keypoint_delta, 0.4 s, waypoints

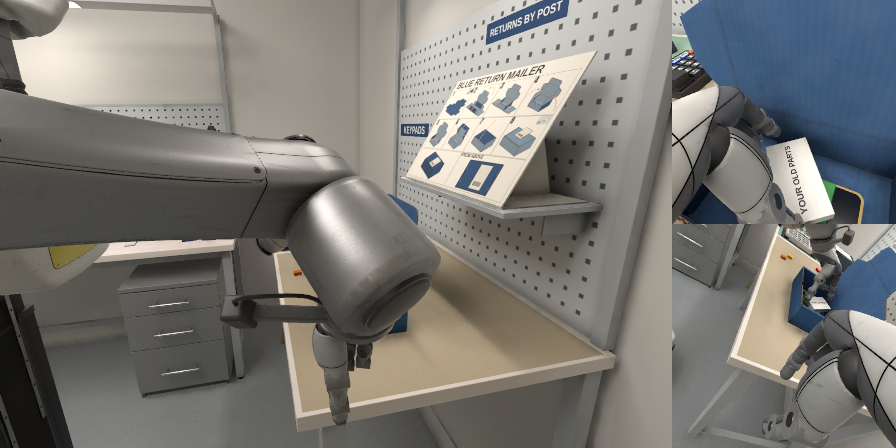R -4 284 319, -2 100 2, 1 -2 100, 26, tips 14 21 134, 16 80 135, 7 47 80, -11 43 72. L 57 367 739, 34 90 -27, -58 -2 -81, 69, tips 9 7 133, 16 -109 135, 7 -47 80, -11 -43 71. Base. Camera 425, -1 28 96, 100 2 0

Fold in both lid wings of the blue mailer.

R501492515467499540489490528t500500500i500501500m500500499r500500499 L474427521497501496503501503t500500500i500500500m500500500r500500500 B500500500
